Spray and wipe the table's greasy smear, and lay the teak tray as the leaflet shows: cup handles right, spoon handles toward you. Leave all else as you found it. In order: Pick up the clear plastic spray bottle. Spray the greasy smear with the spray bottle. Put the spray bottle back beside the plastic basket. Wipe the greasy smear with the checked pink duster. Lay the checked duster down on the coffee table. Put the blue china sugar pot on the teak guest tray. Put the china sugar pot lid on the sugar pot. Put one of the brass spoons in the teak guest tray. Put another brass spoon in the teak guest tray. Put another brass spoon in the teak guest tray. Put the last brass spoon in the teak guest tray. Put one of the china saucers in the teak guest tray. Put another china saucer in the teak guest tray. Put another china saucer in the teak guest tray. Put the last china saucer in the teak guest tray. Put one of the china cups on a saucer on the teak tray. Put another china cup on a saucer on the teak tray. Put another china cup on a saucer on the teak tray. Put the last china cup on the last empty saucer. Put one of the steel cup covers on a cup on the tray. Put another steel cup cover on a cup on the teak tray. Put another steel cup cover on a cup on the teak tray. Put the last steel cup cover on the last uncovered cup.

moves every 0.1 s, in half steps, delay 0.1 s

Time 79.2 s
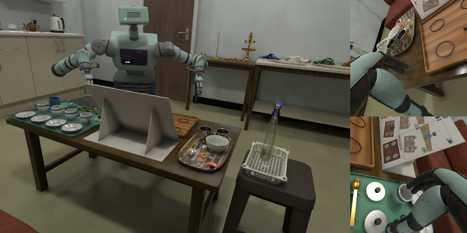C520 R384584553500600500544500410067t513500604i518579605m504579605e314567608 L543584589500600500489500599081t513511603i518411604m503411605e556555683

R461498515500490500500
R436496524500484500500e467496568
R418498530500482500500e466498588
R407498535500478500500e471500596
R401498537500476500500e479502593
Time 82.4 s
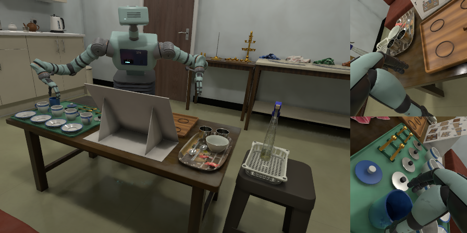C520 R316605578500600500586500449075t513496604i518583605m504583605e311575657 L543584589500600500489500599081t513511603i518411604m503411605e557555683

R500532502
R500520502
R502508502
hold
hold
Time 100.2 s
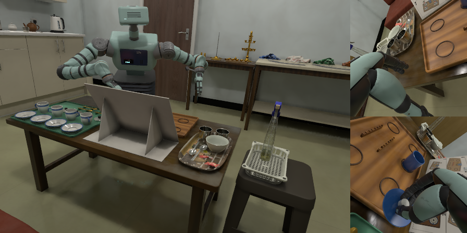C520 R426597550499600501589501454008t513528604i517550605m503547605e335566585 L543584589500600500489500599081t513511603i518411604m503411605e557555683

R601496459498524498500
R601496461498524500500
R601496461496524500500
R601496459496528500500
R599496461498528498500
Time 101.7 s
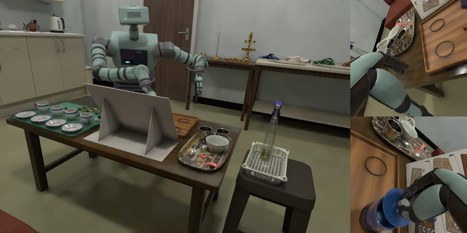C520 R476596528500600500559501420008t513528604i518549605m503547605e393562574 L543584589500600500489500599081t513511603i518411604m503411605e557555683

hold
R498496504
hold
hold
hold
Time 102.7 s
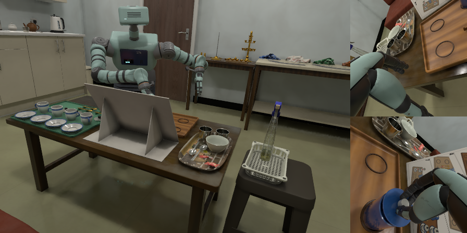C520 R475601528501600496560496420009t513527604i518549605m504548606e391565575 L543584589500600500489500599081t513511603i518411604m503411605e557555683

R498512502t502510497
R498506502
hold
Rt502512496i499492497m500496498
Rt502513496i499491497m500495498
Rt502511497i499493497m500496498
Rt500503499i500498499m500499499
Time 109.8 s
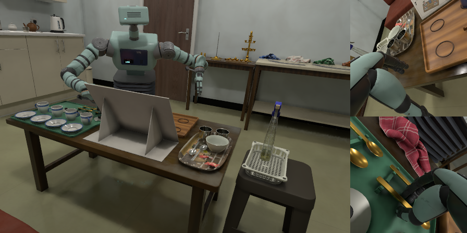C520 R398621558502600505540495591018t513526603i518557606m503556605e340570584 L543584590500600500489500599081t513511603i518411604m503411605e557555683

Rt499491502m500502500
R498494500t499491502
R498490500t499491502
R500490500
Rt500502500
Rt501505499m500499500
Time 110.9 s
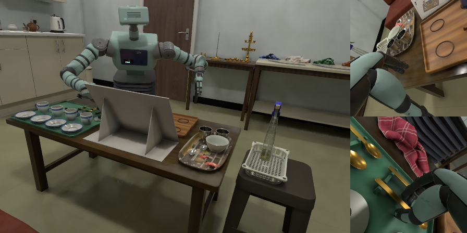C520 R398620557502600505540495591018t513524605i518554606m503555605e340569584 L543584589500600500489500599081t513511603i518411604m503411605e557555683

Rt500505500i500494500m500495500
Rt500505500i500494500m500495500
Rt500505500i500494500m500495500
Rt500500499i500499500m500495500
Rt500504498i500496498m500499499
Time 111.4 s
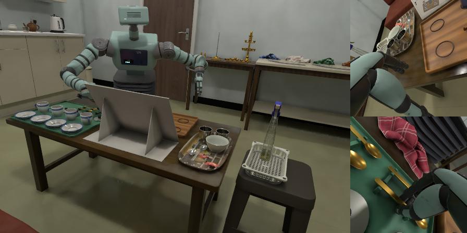C520 R398620557502600505540495591006t513529605i518547606m503548606e340569584 L543584589500600500489500599081t513511603i518411604m503411605e557555683

hold
Rm500501499
Ri499498499
hold
hold
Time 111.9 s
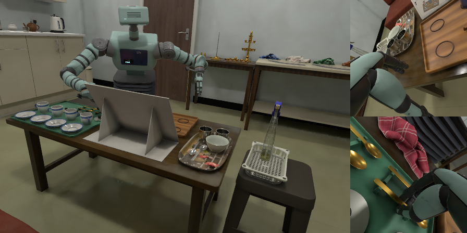C520 R398620557502600505540495591006t512529604i518546606m503548605e340569584 L543584589500600500489500599081t513511603i518411604m503411605e557555683

R498484502
R498470502
R500450502
R504434500500502500500
R513428493500508500500
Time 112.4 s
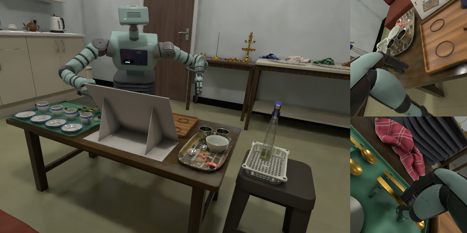C520 R398614558502600504540495591006t512529604i517547606m503548605e338566582 L543584589500600500489500599081t513511603i518411604m503411605e557555684

R527430484500514500500
R546448475500522500500
R563470466500530500500
R571486461500536500500
R573494459498538500500
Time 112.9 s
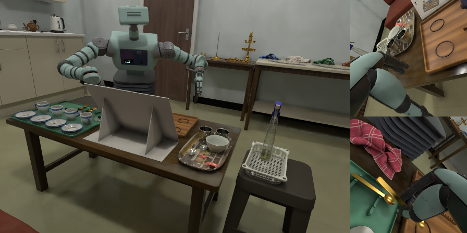C520 R408599552502600504555496584006t512529604i517547606m503548605e342559576 L543584589500600500489500599081t513511603i518411604m503411605e557555683

R575496459498538500500
R577496459498540500500
R577498459498540500500
R575498459496538500500
R577498463496538500500
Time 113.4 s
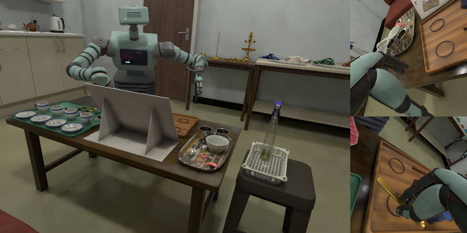C520 R429599540502600503581496558006t512529604i517547606m503548605e358560571 L543584589500600500489500599081t513511603i518411604m503411605e557555684

R580498472496540500500
R583498486496540500500
R584498504498540500500
R578496528498538500500
R571496547498538500500
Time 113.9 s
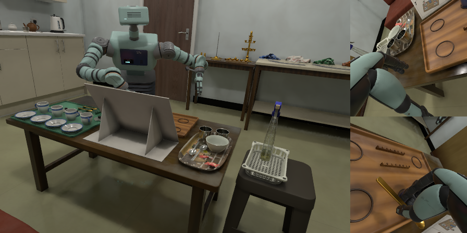C520 R452599534502600502597498526006t512529604i517547606m503548605e372560570 L543584589500600500489500599081t513511603i518411604m503411605e557555684

R560498562498540500500
R551498574498538500500e507522513
R545498577498538500500t502504499m500498499e511524513
R541502577500538500500
R537514573502534500500
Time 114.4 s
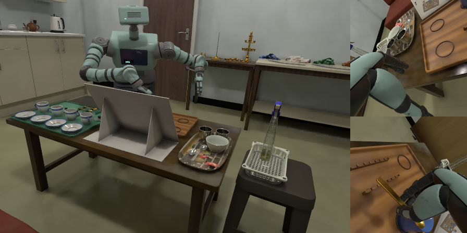C520 R468599550500600499599500489006t512529604i517547606m503548605e375564572 L543584589500600500489500599081t513511603i518411604m503411605e557555684

R533530565500530500500
R525550548500522500500
R514562531500514500500
R505552516500508500500
R500534506t500504500
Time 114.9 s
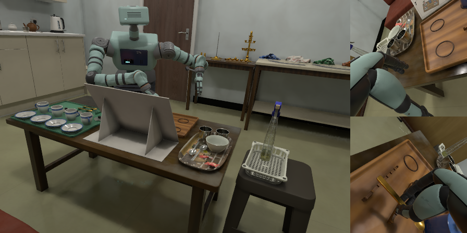C520 R476610565500600500594500465006t513529604i517547606m503547605e381573578 L543584589500600500489500599081t513511603i518411604m503411605e557555683

R498518502
hold
hold
hold
R498498502494500502500
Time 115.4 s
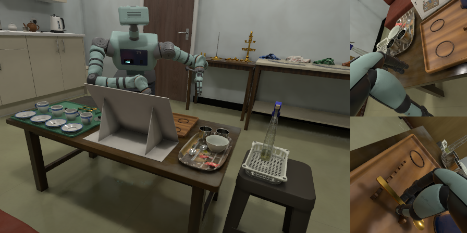C520 R477616565500600500593500464006t513529605i517547606m503547605e381576580 L543584589500600500489500599081t513511603i518411604m503411605e557555683

R498502502488500503500
R496502502486500505500
R496502502488500505500
R498508502
R498512502t499504498
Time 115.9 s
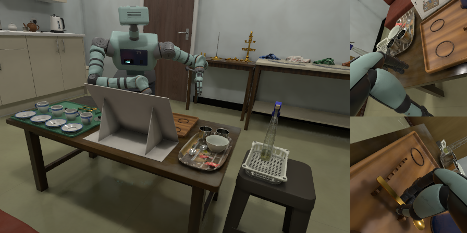C520 R476617565496600491593500464006t513529605i517547606m503547605e382576581 L543584589500600500489500599081t513511603i518411604m503411605e557555683

R498506502
R498500500498500500500
hold
hold
Ri500498500m500499500
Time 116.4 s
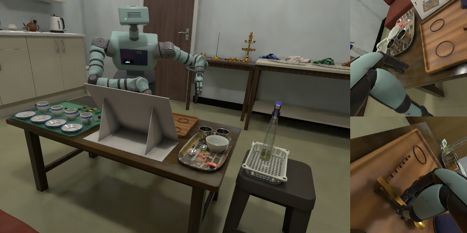C520 R476619565496599489593500464006t512529604i517547605m503547605e382577581 L543584589500600500489500599081t513511603i518411604m503411605e557555683

Rt500501500i500499500m500499500
Rt500499500i500501500m500501500
Rt500498500
Rt500498500i500502500m500502500
Rt500497500i500503500m500503500
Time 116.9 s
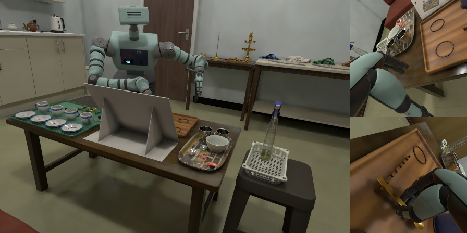C520 R476619565496599489593500464008t512527605i517548606m503548605e382577581 L543584589500600500489500599081t513511603i518411604m503411605e557555683

Rt500495500i500508500m500506500
Rt501496500m500506500
Rt501498500m500505500
hold
hold
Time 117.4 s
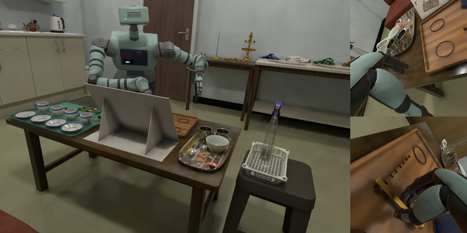C520 R476619565496599489593500464020t512522605i517555606m503555605e382577581 L543584589500600500489500599081t513511603i518411604m503411605e557555683

hold
R500492502
R500476502
R496460502
R488454501500496500500
R478456502502488500500
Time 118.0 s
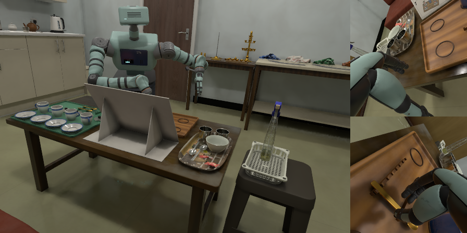C520 R476615565496599489593500464021t512522605i517556606m503556605e382576580 L543584589500600500489500599081t513511603i518411604m503411605e557555683

R464466501502480498500
R452480501502472498500
R446492502504468500500
R442496502504466500500
R438498502502464500500
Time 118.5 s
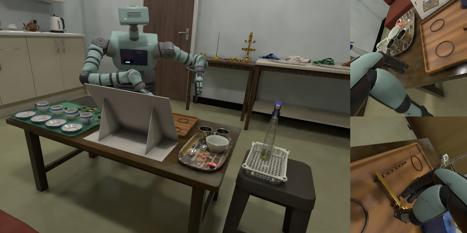C520 R466608565499600490599500484021t512522605i517556606m503556605e370571576 L543584589500600500489500599081t513511603i518411604m503411605e557555683

R438498502502464500500
R438498502504464500500
R438498502504464502500
R438498500504464502500
R440498500504464500500
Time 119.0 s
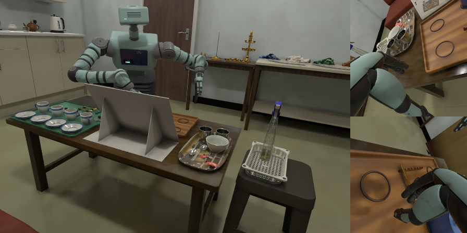C520 R449608566501600492598500518021t513522605i517556606m503556605e354566575 L543584589500600500489500599081t513511603i518411604m503411605e557555683

R440498502504464500500
R438498502504464502500
R438498502504464502500
R440498502504464502500
R440500502504464502500
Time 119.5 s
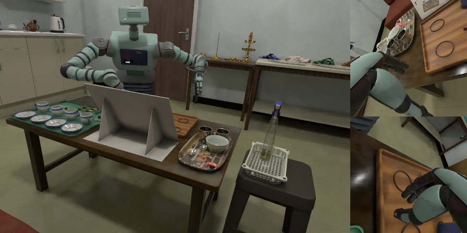C520 R433608566503600495587500550021t512522605i517556606m503556605e344562577 L543584589500600500489500599081t513511603i518411604m503411605e557555683

R438500500502466502500
R438498500502466502500
R440498502502464504500
R440498502502464504500
R440500502504464504500
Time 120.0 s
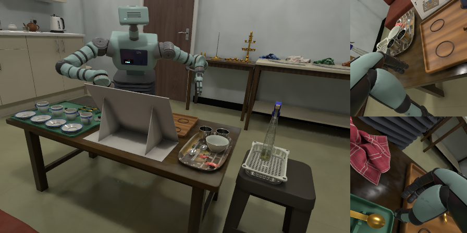C520 R417608566502600498566500575021t512522605i517556606m503556605e337558578 L543584589500600500489500599081t513511603i518411604m503411605e557555684

R444500502502468504500
R454498503502472502500
R466498502502480502500
R478498500500488502500
R488498501500494502500
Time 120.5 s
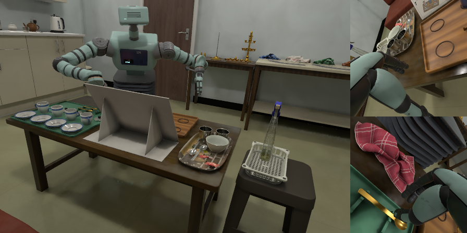C520 R403608567501600500543500590021t512522605i517556606m503556605e333554579 L543584589500600500489500599081t513511603i518411604m503411605e557555683

hold
hold
hold
R500516502504500498500i500501500
R502534502508500497500
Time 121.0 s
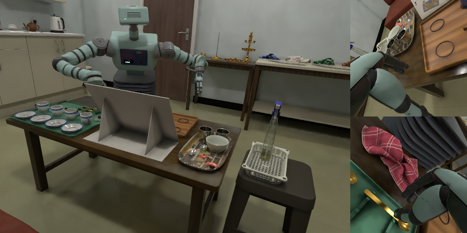C520 R402609567500600500540500591021t512522605i517556606m503556605e333554579 L543584589500600500489500599081t513511603i518411604m503411605e557555683

R502542502506500496500
R500540502
R500530502500500498500
R500520502
R498510502500500500500
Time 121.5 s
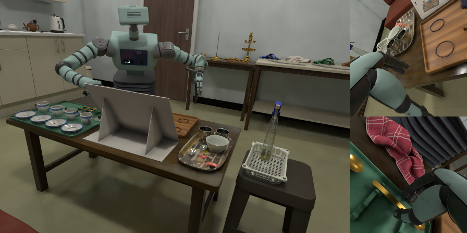C520 R403619567502600505540495591022t512522605i518557606m503556605e336560581 L543584589500600500489500599081t513511603i518411604m503411605e557555683

hold
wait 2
Rt500506500i500493500m500495500
hold
Ri500493499m500495500
Rt500505500i500493499m500495500
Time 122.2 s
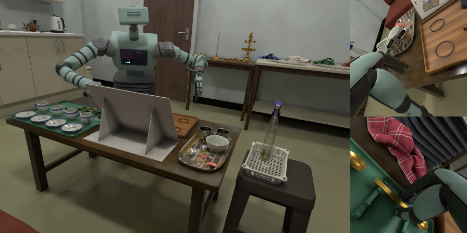C520 R402620567502600505540495591014t513526605i518552606m503553605e336561581 L543584589500600500489500599081t513511603i518411604m503411605e557555683

Rt500500499i500494500m500495500
Rt500500499i500495500m500495500
Ri500498500m500495500
Ri500500499m500495500
Rt501504499i500497499m500500499
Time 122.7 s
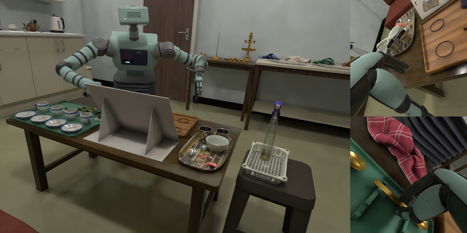C520 R402620567502600505540495591007t512526604i518545606m503546606e336561581 L543584589500600500489500599081t513511603i518411604m503411605e557555683

hold
hold
hold
R500484502
R500470500
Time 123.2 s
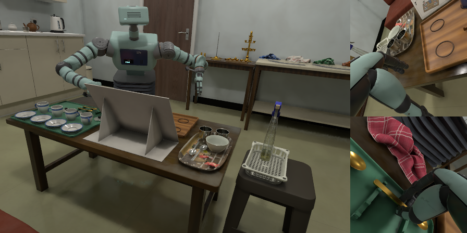C520 R402620567502600505540495591007t513527604i518545606m503546605e336561581 L543584589500600500489500599081t513511603i518411604m503411605e557555683

R506458500500502500500
R516454499500508500500
R534464498500516500500
R552478496500524500500
R569490495500532500500
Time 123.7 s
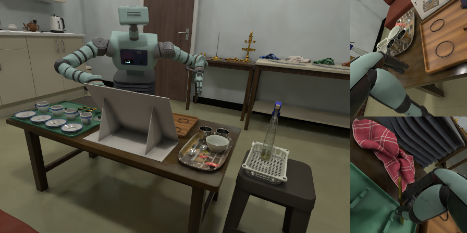C520 R407611566502600504546495589006t513527604i518545606m503546605e336557579 L543584590500600500489500599081t513511603i518411604m503411605e557555684

R579496494498536500500
R583496492498538500500
R583496492498538500500
R583498494498538500500
R585498494498538500500t500501500
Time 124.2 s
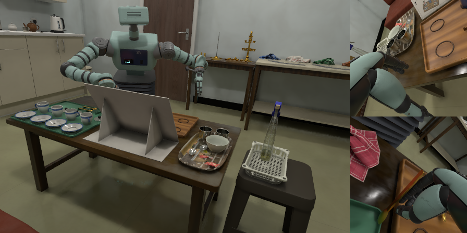C520 R428610564502600503572496569004t513529604i518543605m503546605e347561575 L543584589500600500489500599081t513511603i518411604m503411605e557555683

R585498494496540500500i500499500
R585496494496540500500t499502501m500496501
R585496492498538498500
R583498492498538498500t500503500
R583496494498540500500t500505500
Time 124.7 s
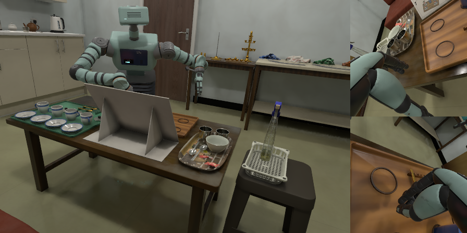C520 R452610562502600502592498539000t513531604i518542605m503543606e361563572 L543584589500600500489500599081t513511603i518411604m503411605e557555683

R579496494498536500500t500505500
R548496497498522500500
Rt500503499i500498499m500499499
Ri500497499
R498496502500500500500
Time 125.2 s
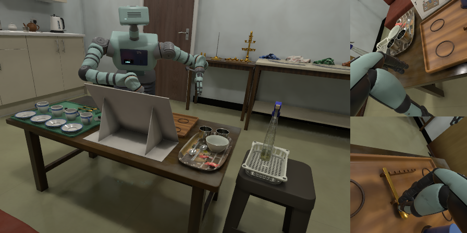C520 R467610560501600501599499516000t512534605i518543605m503542605e373563571 L543584589500600500489500599081t513511603i518411604m503411605e557555683

R488496505500506500500t501500499i499500500m500502500
R473496508500512500500t500494500i500507501m500509501
R455496513500520500500t500489500i500513501m500512500
R439498516500528500500t500489500i500513500m500512500
R430498519500532500500
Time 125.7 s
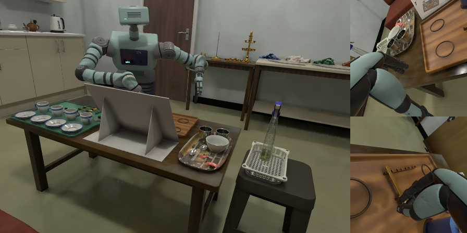C520 R462610562501600501600499506007t512529604i518548606m503549605e366564572 L543584589500600500489500599081t513511603i518411604m503411605e557555683

R426496521500536502500
R424496521500536502500
R424498521500536500500
R424498521500536500500
R424498521500536502500
